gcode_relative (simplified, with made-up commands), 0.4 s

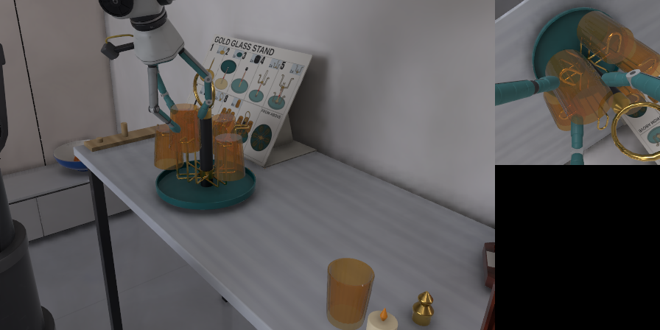R 446 -38 199, 40 -3 -92, 92 -1 40, 53, tips 0 -30 198, 32 19 199, -28 15 199. Base. Camera -291 -473 482, 84 34 -41, 38 -92 1

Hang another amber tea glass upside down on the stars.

G91 G1 X-0.3 Y-0.1 Z-31.2 A0.0 B0.0 C0.0 S37.6
M100 (thumb) 0.0 -0.2 1.0
